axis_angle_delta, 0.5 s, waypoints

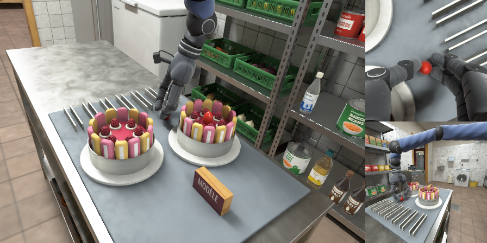R 788 59 43, -27 16 -95, 59 81 -3, 16, tips 0 -20 176, 15 17 177, -15 20 178. Base. Camera 370 -438 434, 59 59 -55, 74 -66 9

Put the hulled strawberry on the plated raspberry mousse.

position: -3.3 -1.3 9.1; rotation: 0.15 0.11 0.98 3.9; gripper: 0.1; thumb: 0.0 0.2 -0.1; index: 0.0 0.0 0.0; middle: 0.0 -0.6 -0.2
base: 0.0 0.0 0.0
